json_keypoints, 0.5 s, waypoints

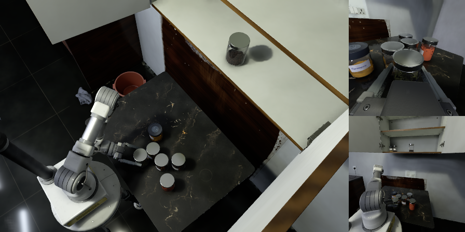R 325 -1 70, 63 -71 -31, -75 -66 0, 71. Camera 199 -512 1494, 26 37 -89, 80 -60 -2
{"arm": {"points": [249.0, 84.5, 107.6, 358.9, 29.5, 70.3, 290.5, -31.1, 70.1]}}

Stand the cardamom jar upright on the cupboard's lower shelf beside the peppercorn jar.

{"arm": {"points": [247.7, 85.5, 116.6, 353.9, 27.2, 79.5, 293.0, -26.8, 79.3]}}
